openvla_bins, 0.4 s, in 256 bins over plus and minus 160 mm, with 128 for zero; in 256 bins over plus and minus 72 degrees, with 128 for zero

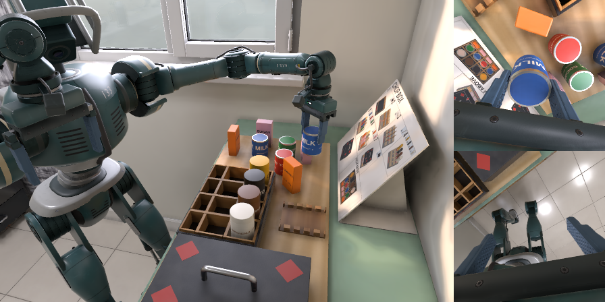R -283 16 559, 5 85 53, -60 45 -66, 110. L 252 -48 929, 5 85 53, -49 -44 75, 57. Base. Camera 638, -5 -85 -53

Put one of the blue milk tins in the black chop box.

128 128 128 128 128 128 255 65 117 76 128 128 128 109 128 128 128
